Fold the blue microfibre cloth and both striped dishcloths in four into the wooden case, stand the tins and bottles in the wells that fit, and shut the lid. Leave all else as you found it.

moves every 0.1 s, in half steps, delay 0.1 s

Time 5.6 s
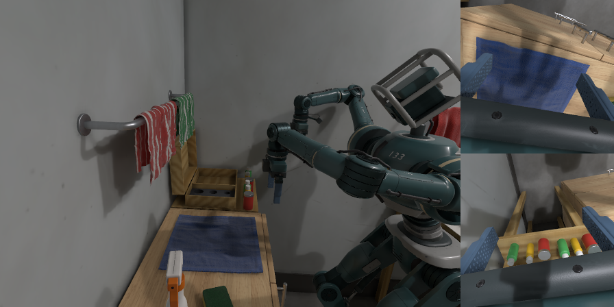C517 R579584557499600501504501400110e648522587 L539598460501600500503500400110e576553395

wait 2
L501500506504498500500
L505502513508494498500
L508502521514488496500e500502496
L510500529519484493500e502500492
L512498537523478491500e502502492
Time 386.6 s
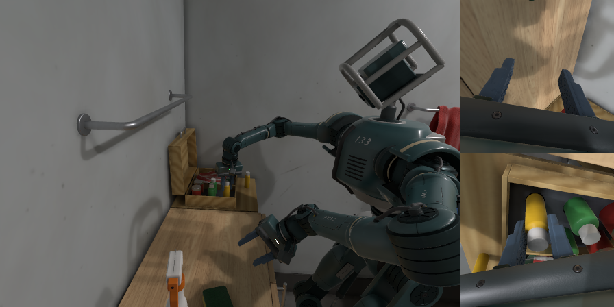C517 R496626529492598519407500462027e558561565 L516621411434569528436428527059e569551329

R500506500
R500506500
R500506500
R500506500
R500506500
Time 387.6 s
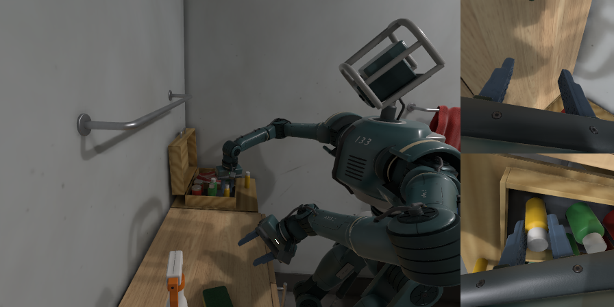C517 R496630529492598519407500462027e558563565 L516621411434569528436428527059e569551329

R500506500e496492498
R500506500e495498496
R500506500e499504498
R502508499e500500500
R500500500
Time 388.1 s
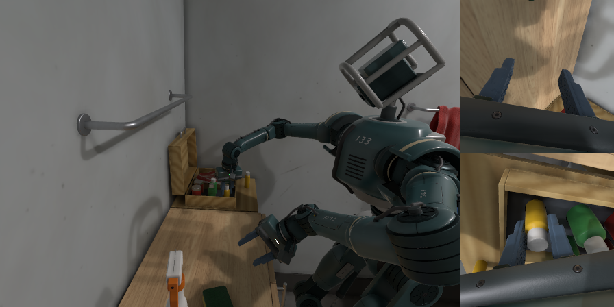C517 R496631529492598519407499462027e558562565 L516621411434569528436428527059e569551329

hold
hold
hold
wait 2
R500500500500500500508
hold
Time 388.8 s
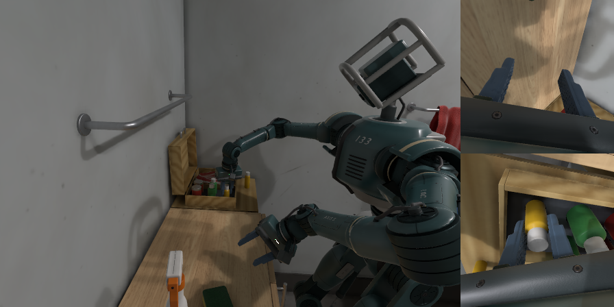C517 R496631529492598519407499462027e558562565 L516621411434569528436428527059e569551329

hold
hold
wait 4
R500488500
R500474500
R500468500
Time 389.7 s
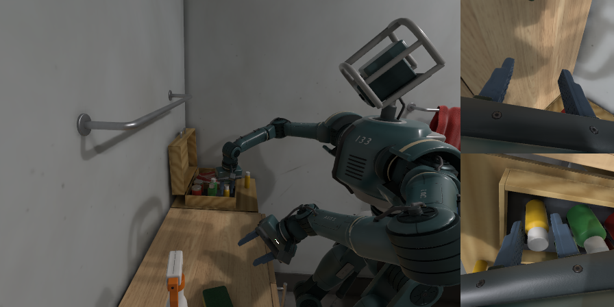C517 R496630529492598519407499462035e558561565 L516621411434569528436428527059e569551329

R500466500
R500466500
R501466502500500500503
R504464511502500499500
R510466522
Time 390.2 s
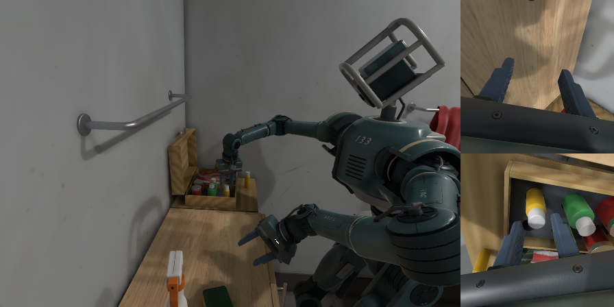C517 R497620529492598519407499462038e559558566 L516621411434569528436428527059e569551329

R518472536
R523478547500502500500
R524488549
R525496548500500500503
R526500549
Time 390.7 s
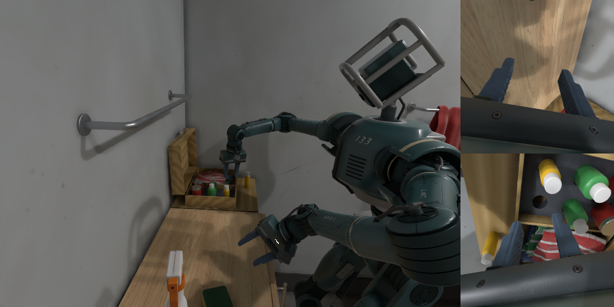C517 R502614540492598519407500463038e569556574 L516621411434569528436428527059e569551329

R527500551
R528500553
R529500555
R528500553
R529500550500500500503
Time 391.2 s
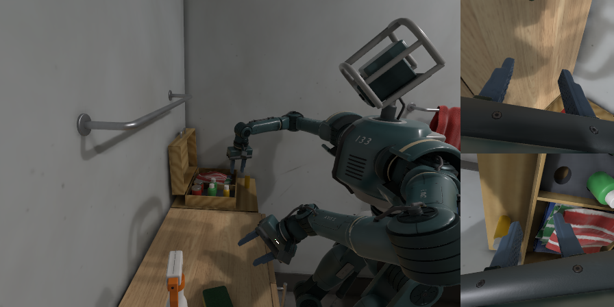C517 R510614554492598519407500463041e581556580 L516621411434569528436428527059e569551329

R528500548
R527500547
R525500543
R522500538
R520506535
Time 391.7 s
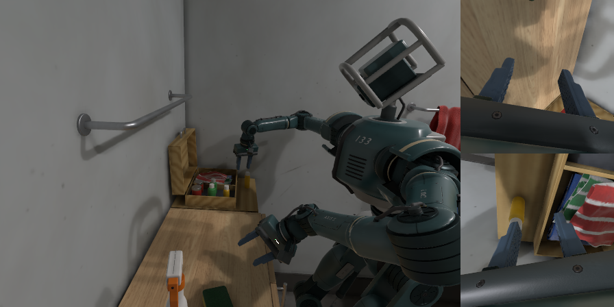C517 R517614567492598519407500463044e592555583 L516621411434569528436428527059e569551329

R518512531
R514518529
R512520525
R513520523
R510516517
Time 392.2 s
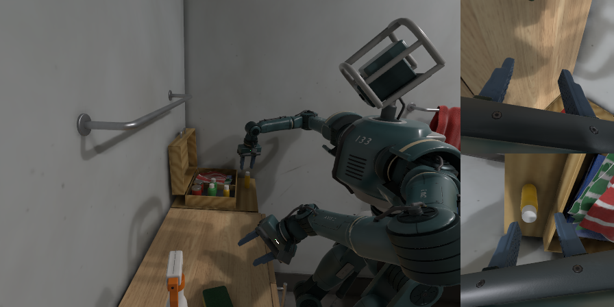C517 R522618575492598519407500463044e598555584 L516621411434569528436428527059e569551329

R508510509
hold
hold
hold
R497506499
R497512499
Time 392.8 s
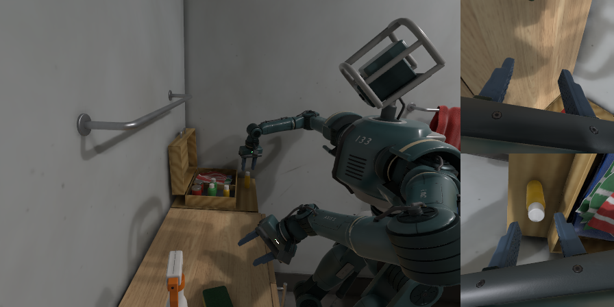C517 R523620577492598519407500463044e599555585 L516621411434569528436428527059e569551329

R499516498
R499518498
R500522500
R500524500
R500524500499500498500
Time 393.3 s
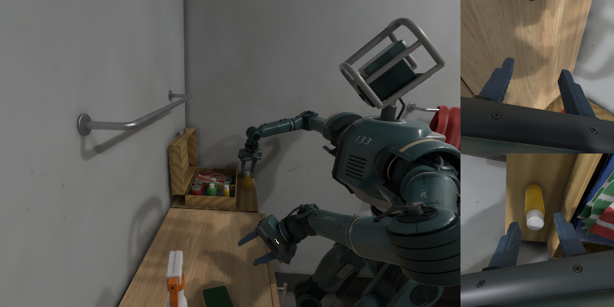C517 R523625576492598519407500463044e598556584 L516621411434569528436428527059e569551329

R500524500
R500524500500500500500
R500520500
R500516500
R500514500
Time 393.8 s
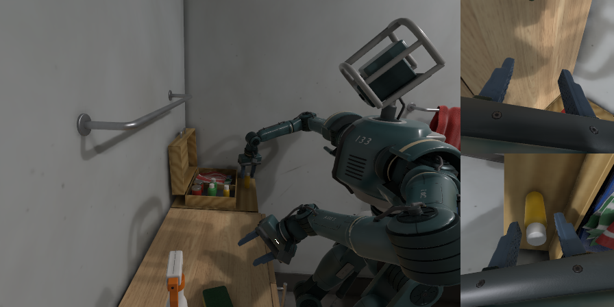C517 R523631576493598519407500463044e596557584 L516621411434569528436428527059e569551329

hold
hold
hold
R500500500500500500497
hold
hold
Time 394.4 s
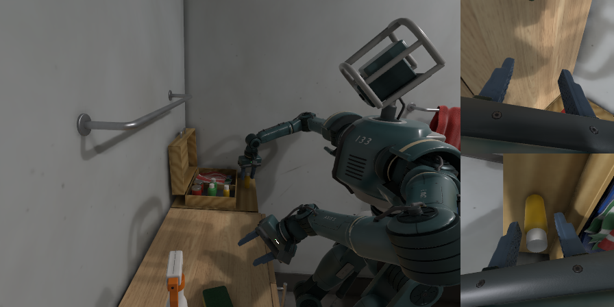C517 R523633576493598519407500463041e596557584 L516621411434569528436428527059e569551329

R500500500500500500497
hold
R500500500500500500497
hold
R500500500500500500497
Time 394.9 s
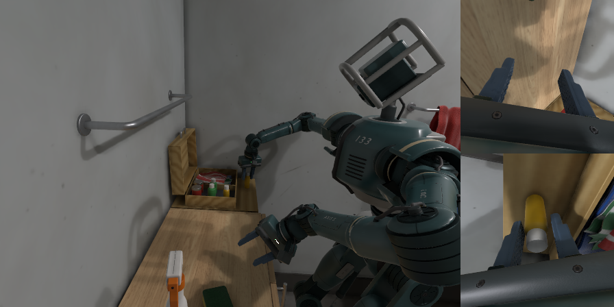C517 R523633576493598519407500463035e596557584 L516621411434569528436428527059e569551329

hold
R500500500500500500497
hold
R500500500500500500497
hold
R500500500500500500497
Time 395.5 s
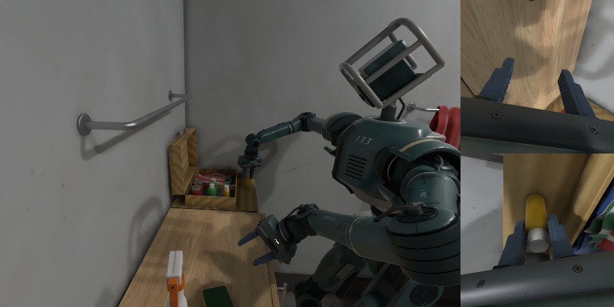C517 R523633576493598519407500463027e596557584 L516621411434569528436428527059e569551329

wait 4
R500500500500500500497
hold
hold
R500490500
R500478500
R500472500
R500472500
R500470500
R499468498
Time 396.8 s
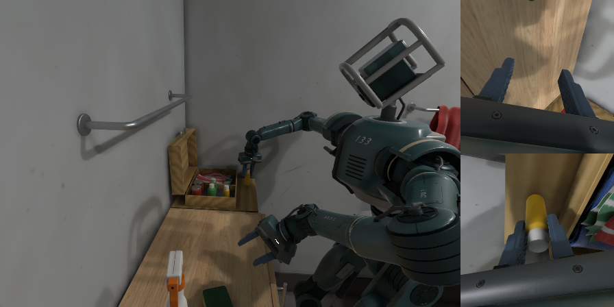C517 R523627576493598519407500463027e598556584 L516621411434569528436428527059e569551329

R497468490
R494466482
R490468471
R486470464
R484476461
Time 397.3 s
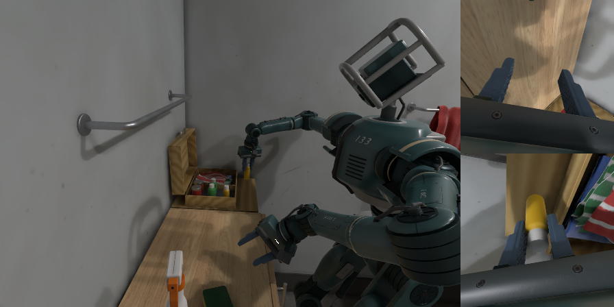C517 R521618572493598519407500463027e595555584 L516621411434569528436428527059e569551329

R481484460e469496495
R478488457e464494493
R477490456
R475494457
R472494456
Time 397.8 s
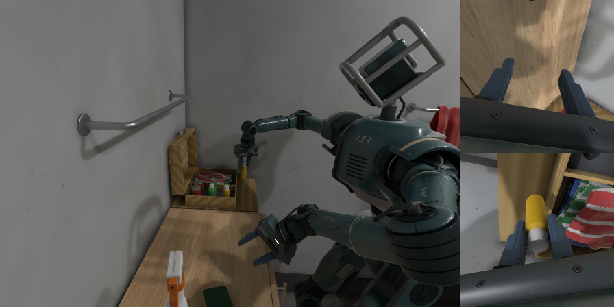C517 R515614560493598519407500463027e586555582 L516621411434570528436428527059e569551329

R469494458
R468496461
R468500468
R467502471
R463506473
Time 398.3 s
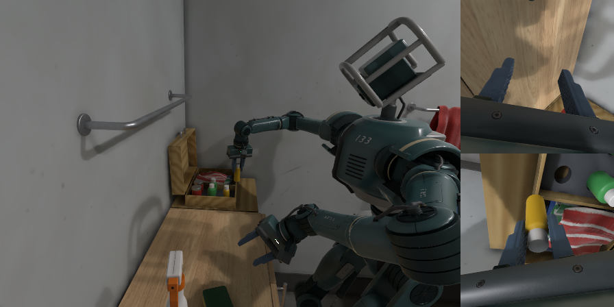C517 R507613550493598519407501463027e574556577 L516621411434569528436428527059e569551329

R463510475e459500477
R467514482e468498481
R474514487
R483518491
R490522494
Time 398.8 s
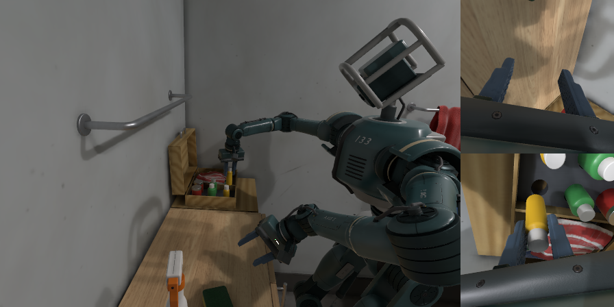C517 R498616544493598519407501463027e566557572 L516621411434569528436428527059e569551329

R493524500
R497522499
R499514498
hold
hold
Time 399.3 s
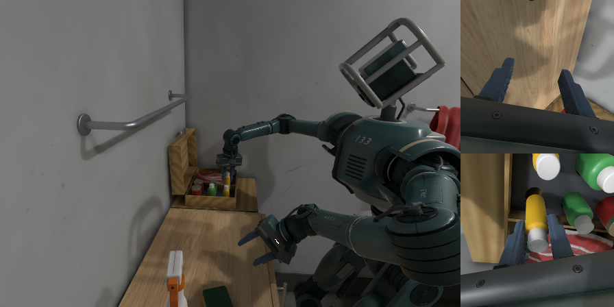C517 R497621544493598519407500463027e565558571 L516621411434569528436428527059e569551329

hold
R501500502
R501506502
R502510499
R502512499
R500510500
R500508500
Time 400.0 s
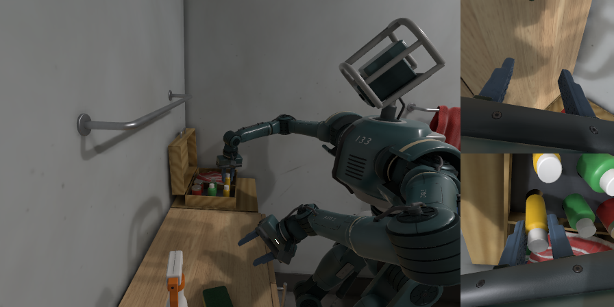C517 R497623544493598519407500463027e565559571 L516621411434569528436428527059e569551329

R500506500
R500506500
R500506500
R500506500
R500506500
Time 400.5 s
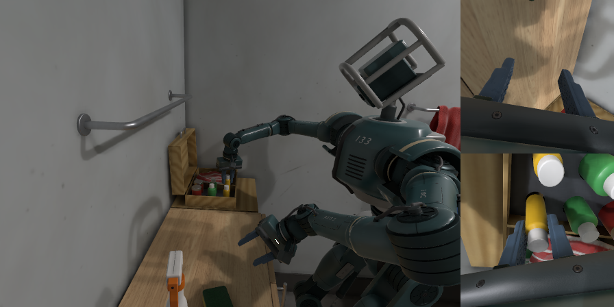C517 R497625544493598519407500463027e565560571 L516621411434569528436428527059e569551329

R500508500
R500508500
R500506500
R500506500
R502506499
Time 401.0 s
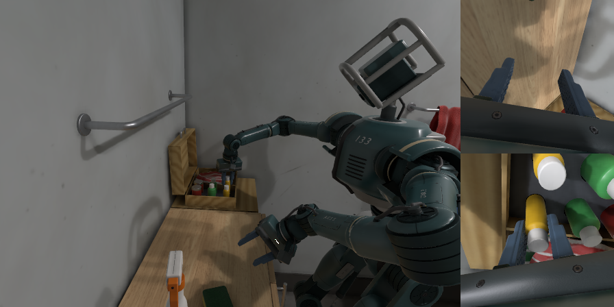C517 R497627544493598519407500463027e565560571 L516621411434569528436428527059e569551329

R502506499
R500506500
R500506500
R499506498
R500506500
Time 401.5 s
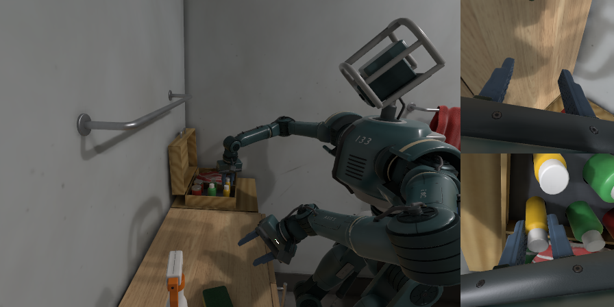C517 R497629544493598519407500463027e565561571 L516621411434569528436428527059e569551329

R500506500
R500506500
R500508500
R500508500
R500506500
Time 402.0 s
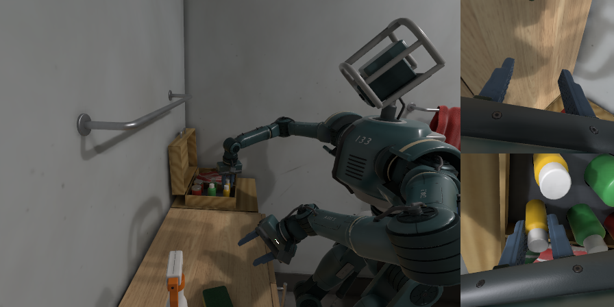C517 R497631544493598519407500463027e564562570 L516621411434569528436428527059e569551329

R500506500
R500508500
R500500500
hold
hold
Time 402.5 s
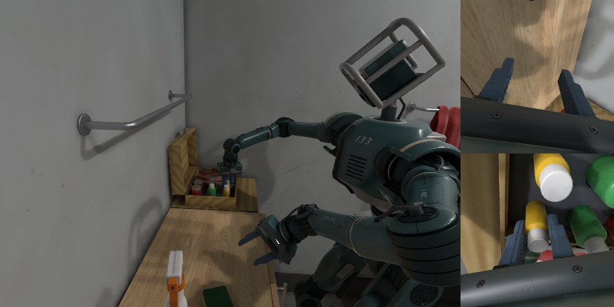C517 R497631544493598519407500463027e565562570 L516621411434569528436428527059e569551329

hold
hold
hold
R500500500500500500508
hold
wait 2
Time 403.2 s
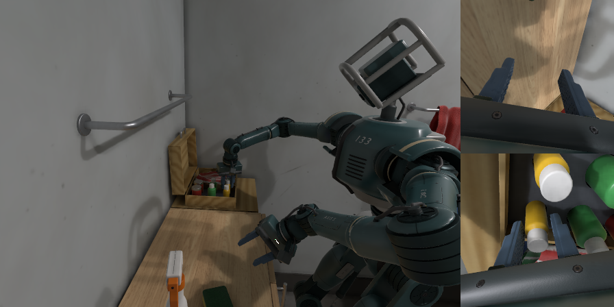C517 R497631544493598519407500463035e565562570 L516621411434569528436428527059e569551329

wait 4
R500490500
R500478500
R500470500
R500468500
R498464501
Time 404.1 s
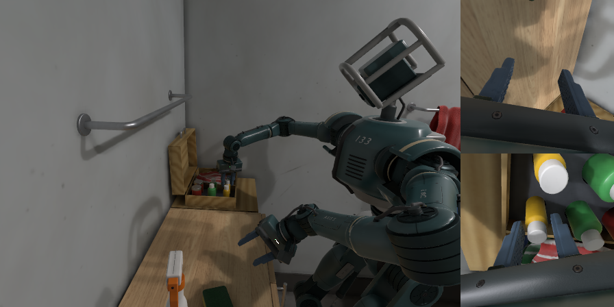C517 R497626544493598519407500463035e565560571 L516621411434569528436428527059e569551329

R498462501
R497458502499502505500
R493456504496504509497
R488454507494506513500
R483452510495506515500
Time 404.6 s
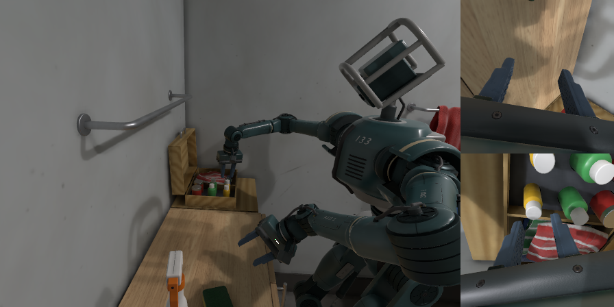C517 R496615544488598517407495464032e568557573 L516621411434569528436428527059e569551329

R477450513495506515500
R474450515493506516500
R472448516492506518500
R471448517490508519497
R469446518490508522500e515486510
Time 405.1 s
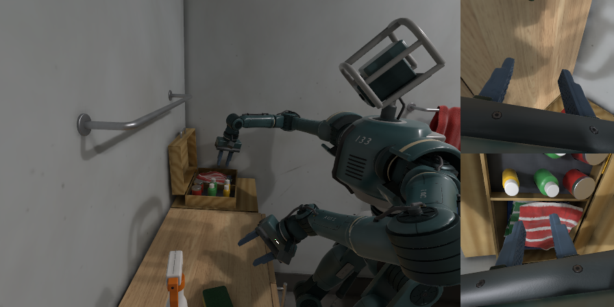C517 R490601548474596512407478471032e571555575 L516621411434569528436428527059e569551329

R468444521491508524500e518484508
R465444520491510524500
R462446522488510523497
R460444523489510525500
R460446523491508524500
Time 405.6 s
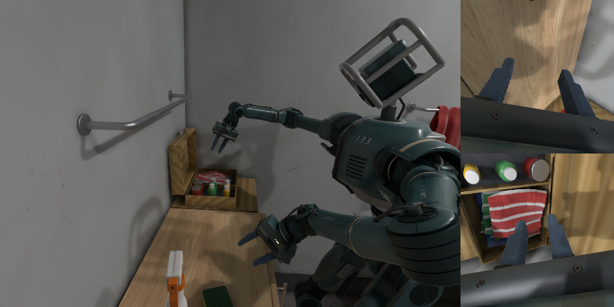C517 R480586554454589506412456482026e574552577 L516621411434570528436428527059e569551329

R459452521490508522500
R456456521490508522497
R458460520491508524500
R457464518491508521500
R459470517493508516500
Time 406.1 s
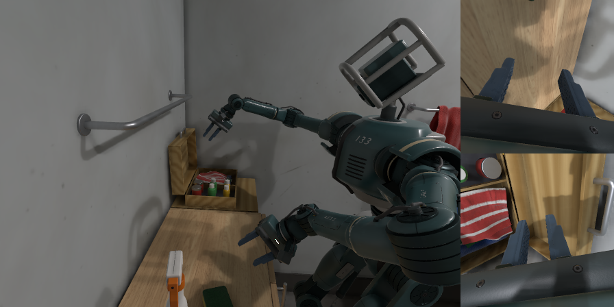C517 R469574560436577503423437494023e573551576 L516621411434569528436428527059e569551329

R459476512494506513500
R458478511497504511500
R459482510500502507497
R459484510499502505500e473490481
R461486509e472490479
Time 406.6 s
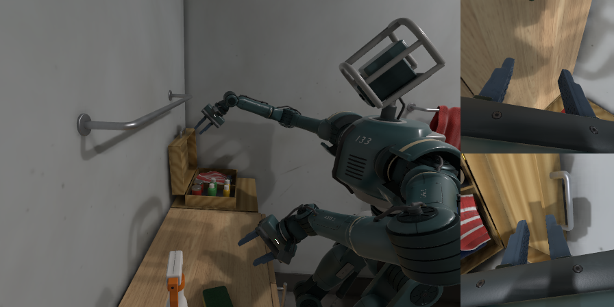C517 R457567564429571502429429500020e566550572 L516621411434569528436428527059e569552329

R463488508498502504500e472492479
R466492506
R469494506500500504500
R474494503500500504500
R485498502
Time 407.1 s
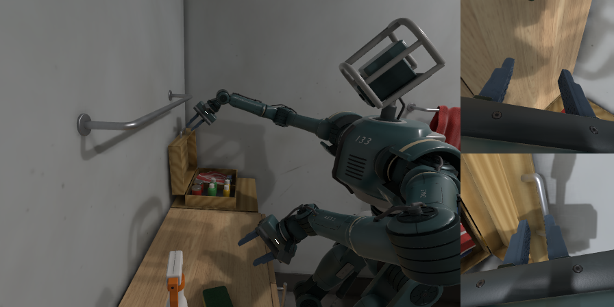C517 R448565565427569502431427501020e559549567 L516621411434569528436428527059e569551329

hold
hold
hold
R496500500
R491502501498502501500
R487506501
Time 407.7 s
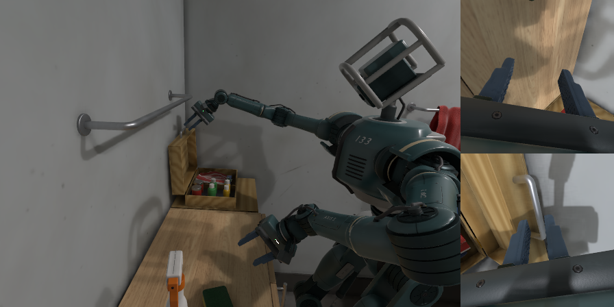C517 R446565566427568502432427501020e558549566 L516621411434569528436428527059e569551329

R486508504
R485510502
R487512501
R486512499
R488510500
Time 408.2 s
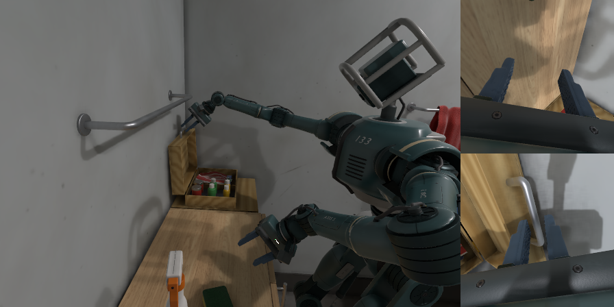C517 R442567566427568502432427502020e555549563 L516621411434569528436428527059e569551329

R491510501
R493508500
R496504500
hold
hold
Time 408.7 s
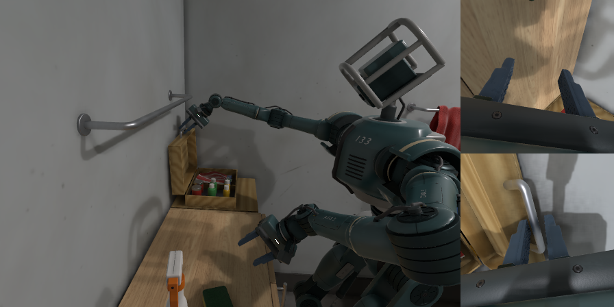C517 R440569566427568502432427502020e554550561 L516621411434569528436428527059e569551329

R500500500500500500497
hold
R500500500500500500497
hold
R500500500500500500497
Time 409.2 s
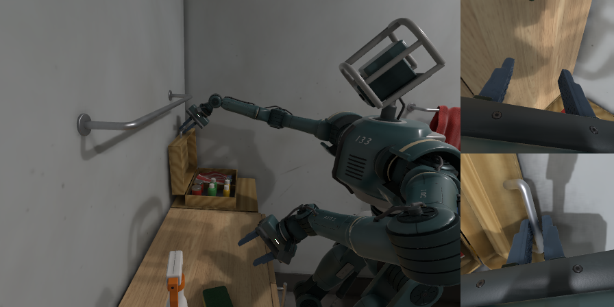C517 R440569566427568502432427502014e554550561 L516621411434569528436428527059e569551329

hold
R498498501500500500497
hold
hold
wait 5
R500496500502498503500
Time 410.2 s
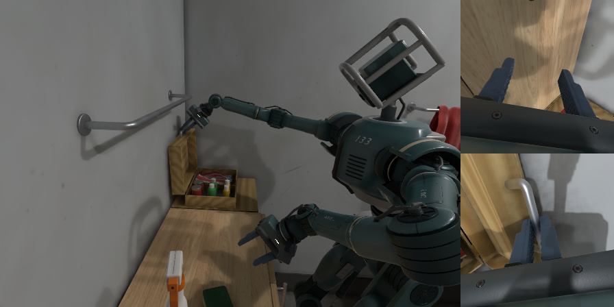C517 R441570566427569502431427503010e553550561 L516621411434569528436428527059e569551329

R504496500
R513494499
R520494498
R525494499
R530494499
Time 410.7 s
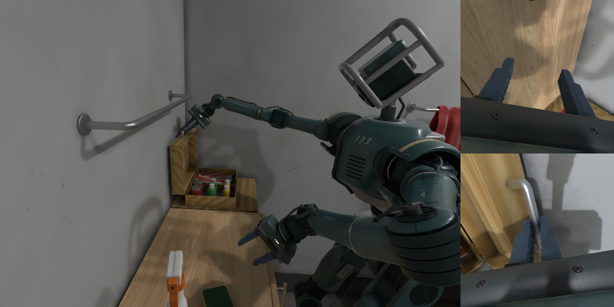C517 R444569566426568502432426502010e557551565 L516621411434570528436428527059e569551329

R534496499
R537498500
R538500499
R538502499
R537504500
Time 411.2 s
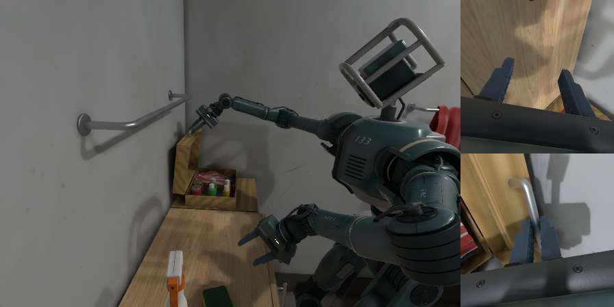C517 R454569566426567502433426502010e566552572 L516621411434569528436428527059e569551329

R534506499e534496519
R534506499
R537508500
R537510500
R532512500
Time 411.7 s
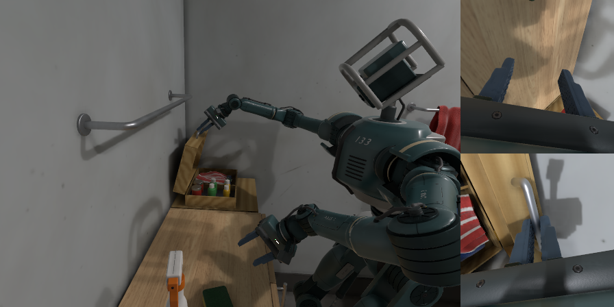C517 R463570565426567502433426502010e575552577 L516621411434570528436428527059e569552329

R519510501
hold
R500506500
hold
R500506500
R507508500
R516510500
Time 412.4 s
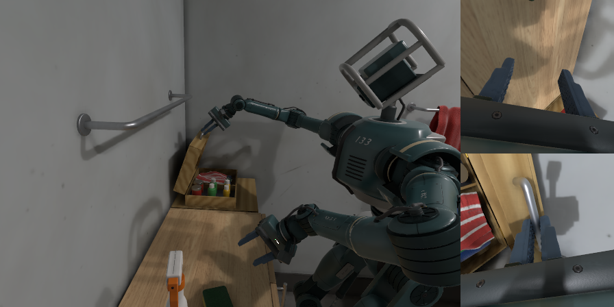C517 R466570565426567502433426502010e578552579 L516621411434569528436428527059e569552329

R522512501
R526512501
R532516500
R537518500
R537520500
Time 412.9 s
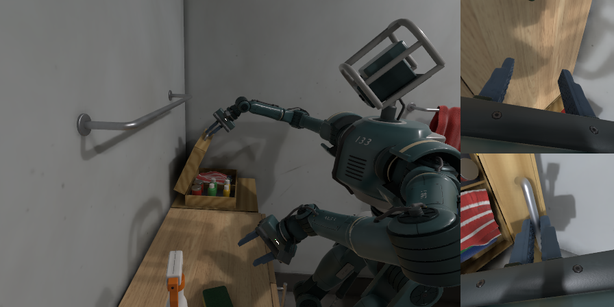C517 R474573565426567502433426502010e586553582 L516621411434569528436428527059e569552329

R535522501
R535524501
R535526501
R533526502
R531528501
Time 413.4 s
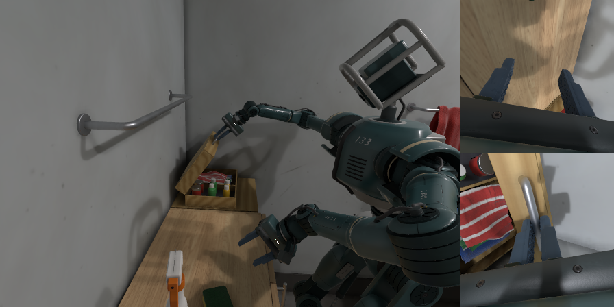C517 R484578565426567502433426502010e596554584 L516621411434569528436428527059e569552329

R531528501
R531530501
R529532502
R529532502
R527534503
